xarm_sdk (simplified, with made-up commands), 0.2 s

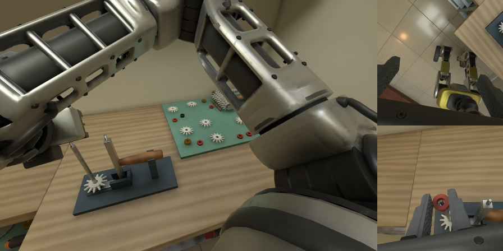R 442 -53 1076, 74 -25 -62, -32 -95 0, 23. L 365 233 1301, 0 0 -100, 0 -100 0, 110. Base. Head -46 37. Camera 101 -62 1271, 56 -57 -60, -72 -70 0
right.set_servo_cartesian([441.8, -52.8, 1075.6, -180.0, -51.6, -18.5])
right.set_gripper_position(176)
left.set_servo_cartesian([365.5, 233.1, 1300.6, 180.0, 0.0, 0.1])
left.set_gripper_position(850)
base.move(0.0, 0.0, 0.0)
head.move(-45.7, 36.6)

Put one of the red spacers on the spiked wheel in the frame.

right.set_servo_cartesian([447.4, -54.3, 1072.6, -179.9, -51.7, -18.5])
right.set_gripper_position(116)
left.set_servo_cartesian([365.3, 233.3, 1300.6, 180.0, 0.0, 0.1])
base.move(-0.1, 0.0, 0.0)
